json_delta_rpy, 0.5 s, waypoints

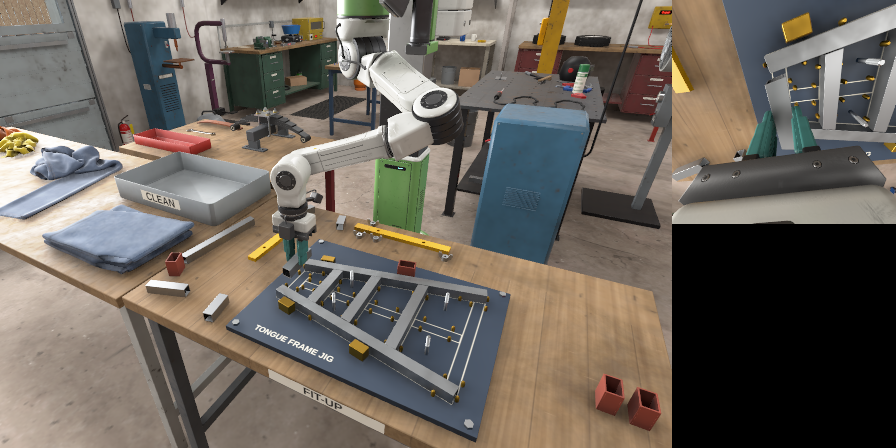R 738 19 97, 0 0 -100, -5 100 0, 24. Base. Camera 1397 494 658, -76 -42 -50, -47 88 -1

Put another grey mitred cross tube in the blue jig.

{"arm": {"position": {"x": -2.9, "y": 3.8, "z": -19.5}, "rotation": {"roll": 0.0, "pitch": 0.0, "yaw": -3.0}, "grip": 0.00}, "base": {"forward": 0.1, "left": -0.1, "turn_left": 0.0}}
